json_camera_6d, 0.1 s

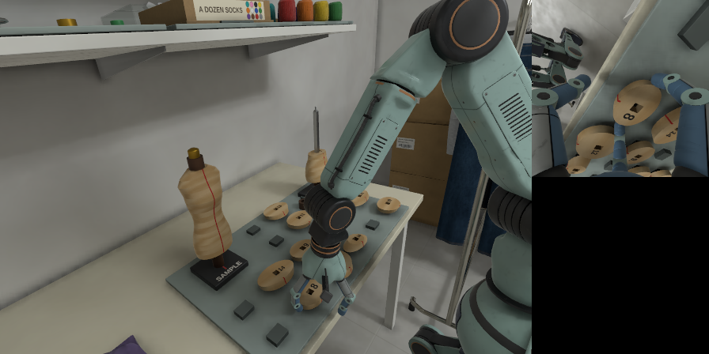R 126 279 643, 3 88 48, -79 -27 55, 92, tips 0 -52 147, 48 27 147, -48 26 147. Base. Camera 569, -10 -90 -41
{"arm": {"position": [0.126, 0.279, 0.643], "rotation": [-0.611, 0.392, -0.688, -0.791, -0.271, 0.548], "gripper": 0.092, "thumb": [0.000, -0.052, 0.147], "index": [0.048, 0.027, 0.147], "middle": [-0.048, 0.026, 0.147]}, "base": [0.000, 0.000, 0.000]}

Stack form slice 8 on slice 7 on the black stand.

{"arm": {"position": [0.126, 0.277, 0.642], "rotation": [-0.611, 0.392, -0.688, -0.791, -0.271, 0.548], "gripper": 0.072, "thumb": [0.000, -0.047, 0.147], "index": [0.034, 0.020, 0.146], "middle": [-0.035, 0.020, 0.146]}, "base": [0.000, 0.000, 0.000]}
